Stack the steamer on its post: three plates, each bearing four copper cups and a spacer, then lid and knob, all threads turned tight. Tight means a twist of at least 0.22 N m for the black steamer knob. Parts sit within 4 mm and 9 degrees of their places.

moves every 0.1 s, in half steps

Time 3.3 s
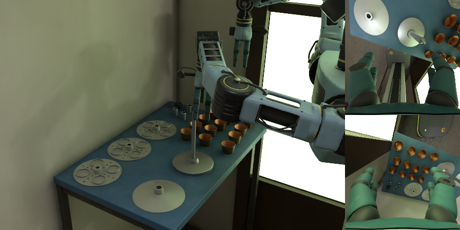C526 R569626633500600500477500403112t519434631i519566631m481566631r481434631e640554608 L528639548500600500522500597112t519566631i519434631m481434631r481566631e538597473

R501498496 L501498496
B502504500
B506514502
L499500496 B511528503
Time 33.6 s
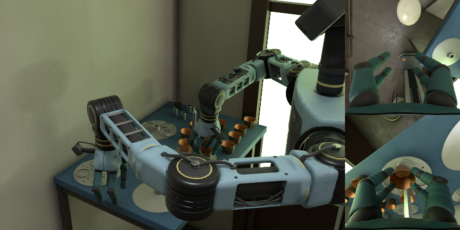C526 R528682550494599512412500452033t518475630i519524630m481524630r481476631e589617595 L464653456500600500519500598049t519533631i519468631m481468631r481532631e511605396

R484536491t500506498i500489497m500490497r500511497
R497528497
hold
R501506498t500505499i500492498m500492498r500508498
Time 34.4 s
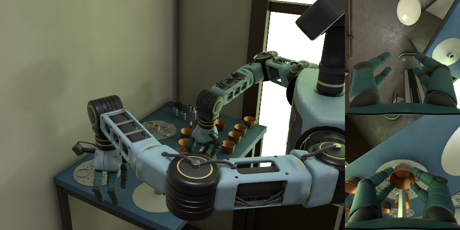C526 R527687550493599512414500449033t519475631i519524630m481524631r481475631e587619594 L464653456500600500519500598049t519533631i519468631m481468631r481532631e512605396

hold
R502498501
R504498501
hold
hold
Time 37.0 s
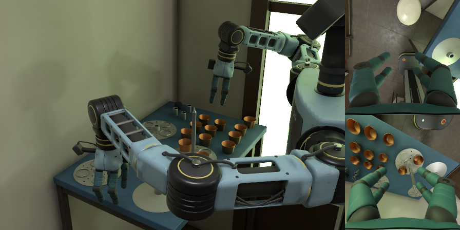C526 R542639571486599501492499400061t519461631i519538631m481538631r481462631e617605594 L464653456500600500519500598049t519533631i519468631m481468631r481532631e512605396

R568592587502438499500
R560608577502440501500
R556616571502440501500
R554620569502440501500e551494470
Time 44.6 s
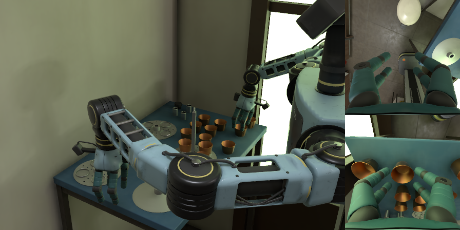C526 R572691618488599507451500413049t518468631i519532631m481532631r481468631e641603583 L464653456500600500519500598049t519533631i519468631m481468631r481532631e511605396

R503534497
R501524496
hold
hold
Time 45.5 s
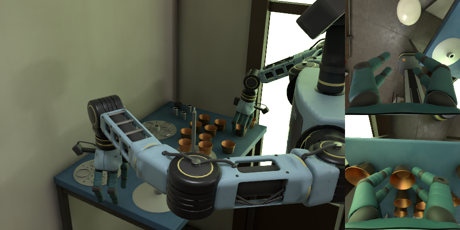C526 R572695618488599507451500413038t518473631i519527631m481527631r481473631e639603584 L464653456500600500519500598049t519533631i519468631m481468631r481532631e511605396

R501492498t500505500i500495500m500495500r500505500
R502462499t500505500
R497430497500502500500t500504500
R468416488499516502500t500502499i500495499m500495499r500505499e508498494
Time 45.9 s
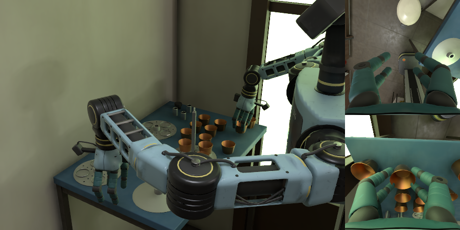C526 R572689618488599507450500413034t518475631i519525631m481526631r481475632e641603583 L464653456500600500519500598049t519533631i519468631m481468631r481532631e511605396

R434424476499532502500t500505498i500490497m500490497r500510497e479506514
R398448465500548500500t500508498i500486496m500486496r500513496e442516539
R375472456500558500500i500487496m500487496
R360488451500564500500
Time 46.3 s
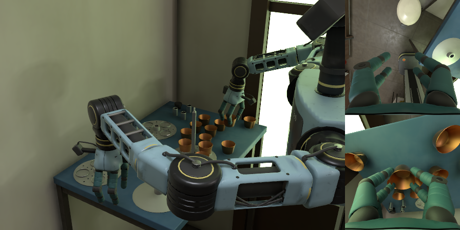C526 R557681613491599510430500428031t518476631i519524631m481524631r481476631e635604587 L464653456500600500519500598049t519533631i519468631m481468631r481532631e511605396

R356494450499566502500t500507498
R355496448499568502500
R355496448499568502500
R355496448501568502500
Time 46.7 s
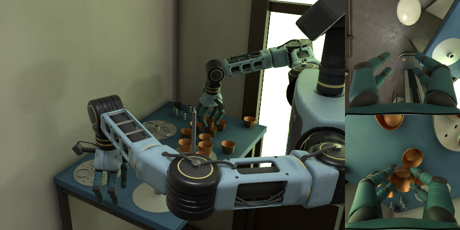C526 R534681605495599512409501458031t519476631i519524631m481524631r481476631e615608595 L464653456500600500519500598049t519533631i519468631m481468631r481532631e512605396

R355496448501568502500
R355496448501568502500e342524498
R356496446501568502500e340520483
R360494439501570502500e342516469
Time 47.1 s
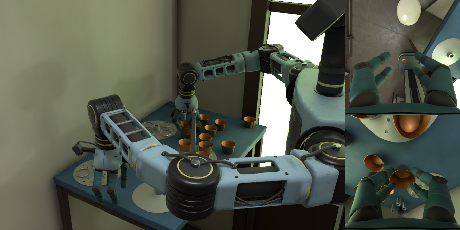C526 R511681597500599513400501494031t519476630i519524631m481524631r481476631e590613595 L464653456500600500519500598049t519533631i519468631m481468631r481532631e512605396

R367496430501570502500e344514455
R377496415501570502500
R388496399501570502500
R413496382501570502500
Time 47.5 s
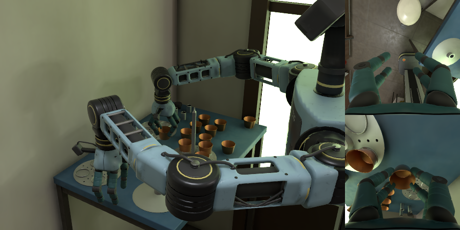C526 R492681584505599513405501531031t519476630i519524631m481524631r481476631e568615587 L464653456500600500519500598049t519533631i519468631m481468631r481532631e512605396

R443496372501570502500
R500496377501572502500
R555498389499574502500
R598498404499572502500e545500530
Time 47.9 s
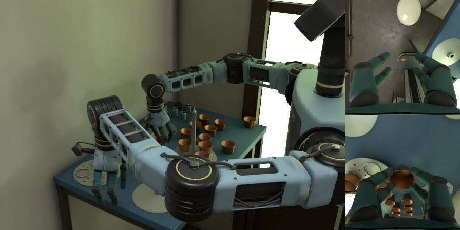C526 R492680564509599511424499565031t519476630i519524631m481524631r481476631e559617582 L464653456500600500519500598049t519533631i519468631m481468631r481532631e512605396

R616500420498568501500
R604508440498556499500
R577520459499542498500
R547532477499526498500
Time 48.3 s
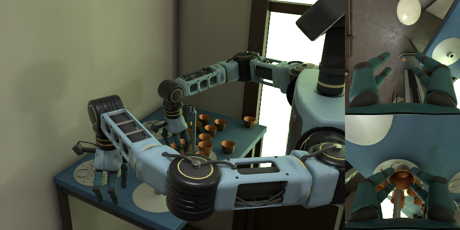C526 R507682555511599508446499584031t519476630i519524631m481524631r481476631e567617587 L464653456500600500519500598049t519533631i519468631m481468631r481532631e512605396

R524538489
R512530495
hold
hold
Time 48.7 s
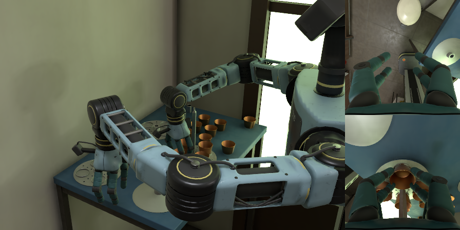C526 R509687555512599507450500586031t519476630i519524631m481524631r481476631e569619587 L464653456500600500519500598049t519533631i519468631m481468631r481532631e512605396

hold
R502500499
hold
Rt500505499i500491498m500491498r500509498
Rt500502499i500497499m500497499r500503499
R501500498t500499500i500501500m500501500r500499500
Rt500497500i500503500m500503500r500497500
R501498498t500495500i500505500m500505500r500495500
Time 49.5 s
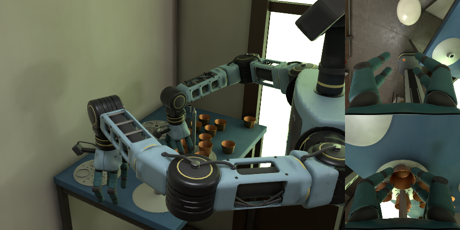C526 R509687555512599507449500586036t519474631i519526631m481526631r481474631e569619587 L464653456500600500519500598049t519533631i519468631m481468631r481532631e512605396

R502486499t500492500i500508500m500508500r500492500
R499470502t500494500i500506500m500506500r500494500
R486454512496506505500m500503500
R468446528493512510500r500499500
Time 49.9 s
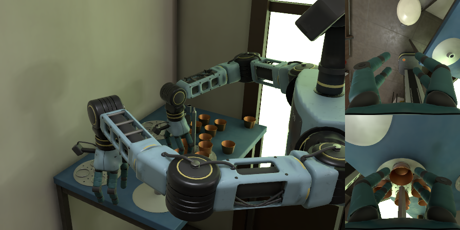C526 R508683555511599506451500587049t519467630i519532631m481532631r481468631e569618588 L464653456500600500519500598049t519533631i519468631m481468631r481532631e512605396

R453456559489522522500
R447474591487530529500
R460488617487536536500
R480496636486540540500
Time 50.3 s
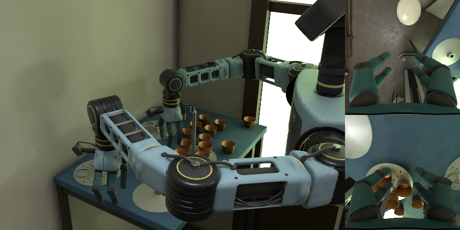C526 R499678569497600498465500594049t519467630i519532631m481532631r481468631e574617590 L464653456500600500519500598049t519533631i519468631m481468631r481532631e512605396

R498498644490540541500
R510498647492540541500
R516500647494538540500
R516502647496538541500
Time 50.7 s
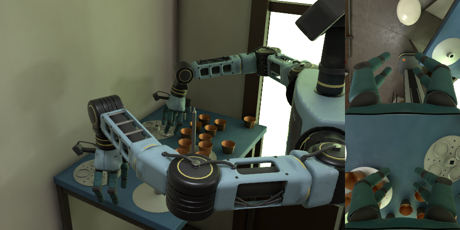C526 R499679591475597495485501599049t519467630i519532631m481532631r481468631e588615595 L464653456500600500519500598049t519533631i519468631m481468631r481532631e512605396

R516506647500538542500
R515508644502538542500
R517510645504538543500
R517510643504540541500
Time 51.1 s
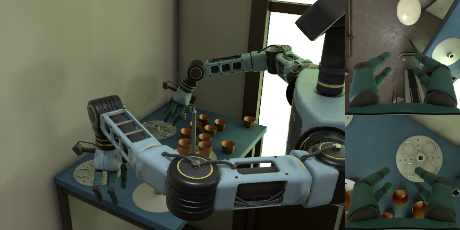C526 R500680614454589502506501600049t519467630i519532631m481532631r481468631e598614596 L464653456500600500519500598049t519533631i519468631m481468631r481532631e512605396

R517512643506540542500
R515512643509540540500
R515512644511538539500
R515512643513538540500
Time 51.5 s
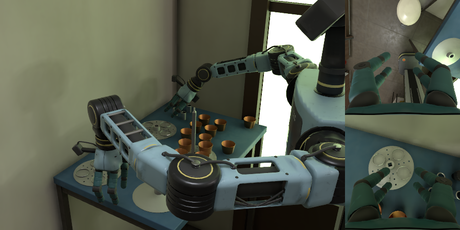C526 R501682637438577516526501597049t519467630i519532631m481532631r481468631e601614596 L464653456500600500519500598049t519533631i519468631m481468631r481532631e512605396

R513514642516538538500e476520497
R514512638518538537500
R513510621517534532500
R512508598515530526500
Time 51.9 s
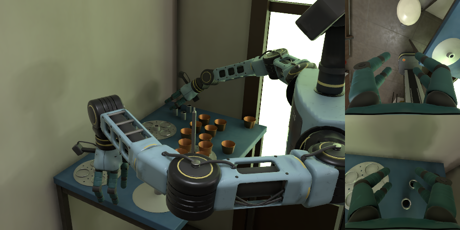C526 R502683658429563533543501590049t519467630i519532631m481532631r481468631e597618595 L464653456500600500519500598049t519533631i519468631m481468631r481532631e512605396

R510506564512520516500
hold
hold
hold
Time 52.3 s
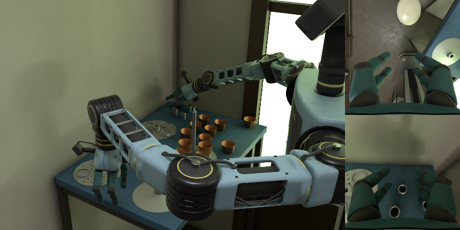C526 R503684664429558540549500587049t519467630i519532631m481532631r481468631e594621595 L464653456500600500519500598049t519533631i519468631m481468631r481532631e512605396

hold
hold
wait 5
R504512493t500504500i500496500m500496500r500504500
R507528492
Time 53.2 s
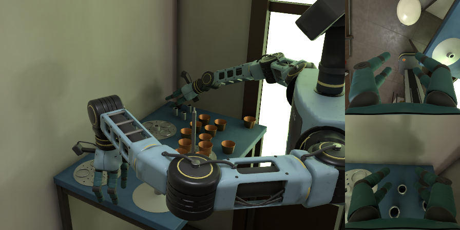C526 R503685664429557540549500587048t519468631i519532631m481532631r481468631e594622595 L464653456500600500519500598049t519533631i519468631m481468631r481532631e512605396

R506540494t500503500i500495499m500495499r500505499
R504540495t500510498i500483496m500483496r500517496
R501528496t500504500i500494499m500494499r500507499
R503516497500502500500t500499501i500503501m500503501r500497501
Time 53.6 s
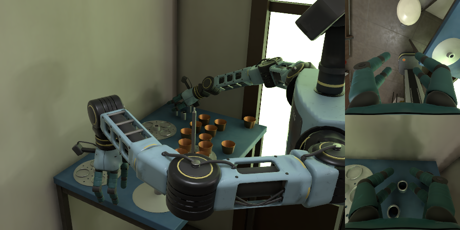C526 R503691664429557540549500587028t519476630i519520629m481520629r481480629e593626593 L464653456500600500519500598049t519533631i519468631m481468631r481532631e512605396

Rm500508502
hold
hold
hold
Rm500492500r500508500
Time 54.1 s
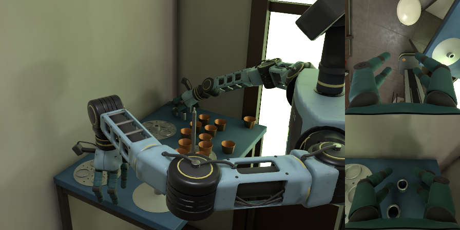C526 R503692664429558541550500587039t519472631i519528631m481528631r481472631e593626593 L464653456500600500519500598049t519533631i519468631m481468631r481532631e512605396

Rm500492501
Rm500492500r500509500
Rm500493500r500507500
hold
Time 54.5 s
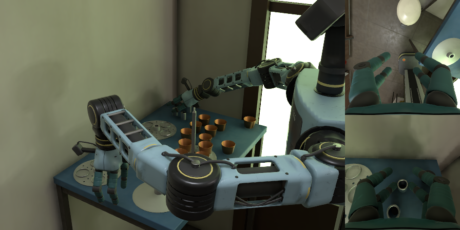C526 R503692664429558541550500587039t519472631i519528631m481519631r481481631e593626593 L464653456500600500519500598049t519533631i519468631m481468631r481532631e512605396

Rm500493500r500507500
Rm500490499r500509499
Rm500489498r500511498
Rm500486496r500513496
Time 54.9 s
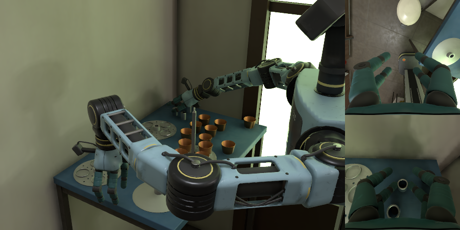C526 R504692664429558541550500587039t519472631i519528631m481518633r481482633e593626593 L464653456500600500519500598049t519533631i519468631m481468631r481532631e512605396

Rm500486495r500514495
Rr500513495
hold
hold
R499462498
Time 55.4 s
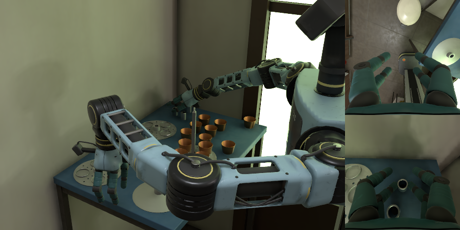C526 R504692664429558541550500587039t519472631i519528631m481518633r481482632e593626593 L464653456500600500519500598049t519533631i519468631m481468631r481532631e512605396

R500428494500498500500
R504400478500490500500
R511394455500478500500
R517404432500466500500
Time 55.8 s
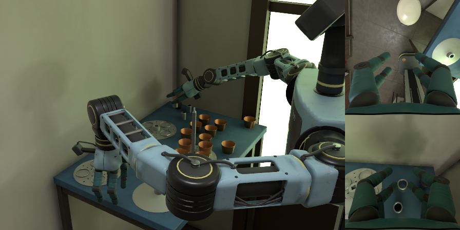C526 R504678660427558537545500589039t519472631i519528631m481518633r481482632e598618595 L464653456500600500519500598049t519533631i519468631m481468631r481532631e512605396

R516416413500456500500
R515428402500450500500
R514434398499448502500
R514436398499446502500
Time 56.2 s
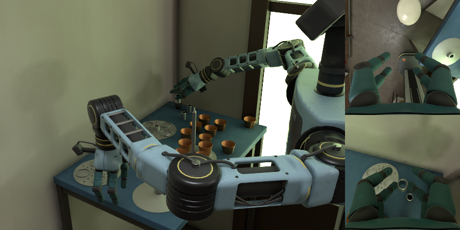C526 R507668646420558518522500598039t519472631i519528631m481518633r481482632e609610596 L464653456500600500519500598049t519533631i519468631m481468631r481532631e512605396

R514436398499446502500
R514436398499444502500
R514436398499446502500
R514436398499446502500
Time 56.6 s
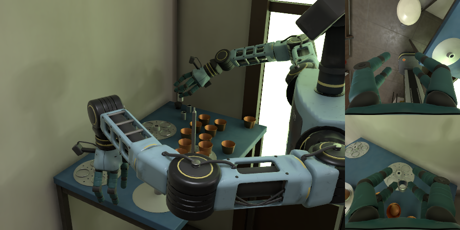C526 R509658630418557495494500600039t519472631i519528631m481518633r481482632e616604594 L464653456500600500519500598049t519533631i519468631m481468631r481532631e512605396

R514436398500446500500e523494494
R514436398500446500500
R516438398498446499500
R516440398498446499500
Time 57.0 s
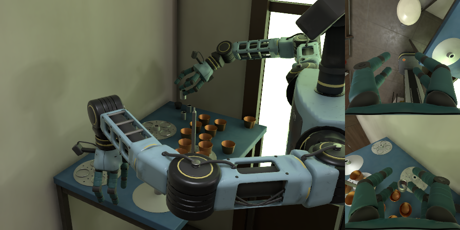C526 R511649615423558473467500594039t519472631i519528631m481518633r481482632e620603593 L464653456500600500519500598049t519533631i519468631m481468631r481532631e512605396

R514438398498444499500
R514438398500444500500
R514438398500444500500
R514438398499446502500
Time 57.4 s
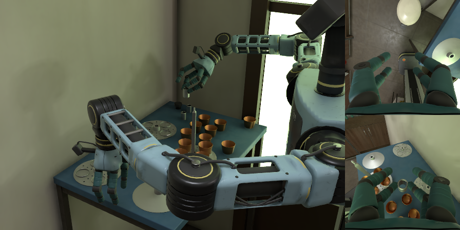C526 R514640599434558452442500581039t519472631i519528631m481518633r481482632e620602593 L464653456500600500519500598049t519533631i519468631m481468631r481532631e512605396

R514438398499446502500
R513442395499446502500
R514448393500446500500
R514458391498446499500
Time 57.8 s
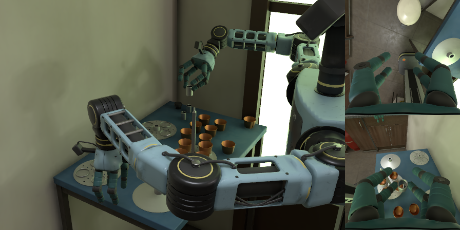C526 R516632583449558436422500562039t519472631i519528631m481518633r481482632e618603594 L464653456500600500519500598049t519533631i519468631m481468631r481532631e512605396

R515468390498446499500
R515482388498446499500
R514494393499448502500
R510508411499454502500
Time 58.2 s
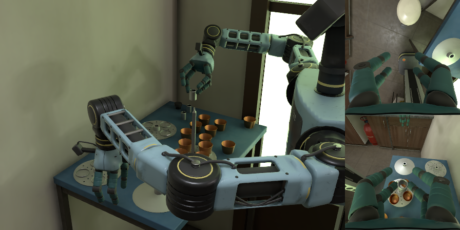C526 R519629566469558424408500538039t519472631i519528631m481518633r481482632e612605595 L464653456500600500519500598049t519533631i519468631m481468631r481532631e512605396

R508514438499464502500
R505514464500476500500
R503508482
hold
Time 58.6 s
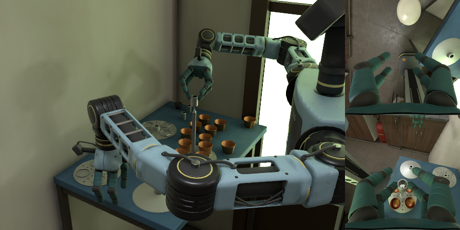C526 R520631560479557421403500526039t519472631i519528631m481518633r481482632e608607596 L464653456500600500519500598049t519533631i519468631m481468631r481532631e512605396

hold
hold
R503510497
R505522497
R505532497
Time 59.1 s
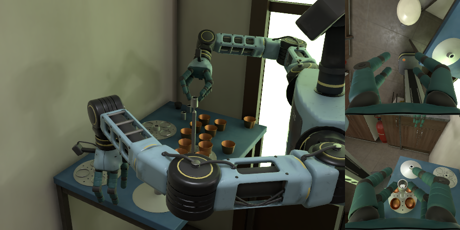C526 R520633560479557421403500525039t519472631i519528631m481518633r481482632e608607596 L464653456500600500519500598049t519533631i519468631m481468631r481532631e512605396

R502538499
R502546499
R502560499
R503584497500500500500
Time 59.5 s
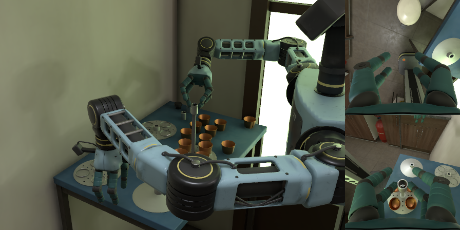C526 R520640560479557421403500525039t519472631i519528631m481518633r481482632e608608596 L464653456500600500519500598049t519533631i519468631m481468631r481532631e512605396

R503610497
R503630497
R503640497
R503636497
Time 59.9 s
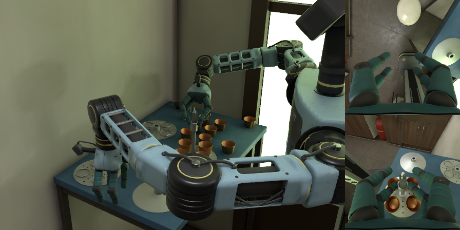C526 R520658560479557420403500525039t519472631i519528631m481518633r481483632e606610596 L464653456500600500519500598049t519533631i519468631m481468631r481532631e512605396

R503626497
R503600497
R503574497
R501542496
